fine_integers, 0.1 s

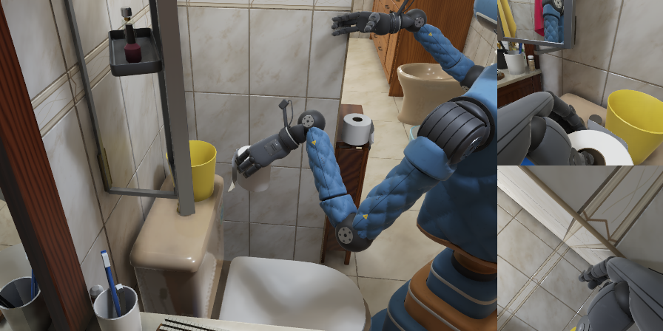R 577 -23 1229, -9 99 -6, 99 9 -4, 96, tips 17 -13 122, 29 106 124, 6 107 125, -18 107 121. L 519 433 942, 64 7 -77, 11 -99 1, 20, tips 16 -28 123, 25 -64 124, 6 -65 124, -14 -63 121. Camera -306 1072 1629, 65 -51 -56, -62 -79 0
57717,-2308,122944,-12056,-12681,-10796,9600,1683,-1268,12194,2905,10594,12350,560,10698,12462,-1797,10677,12109,51943,43278,94166,-29191,-1617,-10604,2013,1595,-2795,12287,2507,-6395,12382,560,-6521,12399,-1398,-6272,12092

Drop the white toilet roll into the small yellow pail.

57711,-2318,122944,-12046,-12692,-10807,9600,1682,-1267,12195,2905,10593,12350,560,10697,12462,-1797,10676,12109,54202,44406,98713,-29266,-1367,-10613,531,2148,-5955,11074,2403,-4748,11784,560,-5592,11959,-1401,-5795,11979
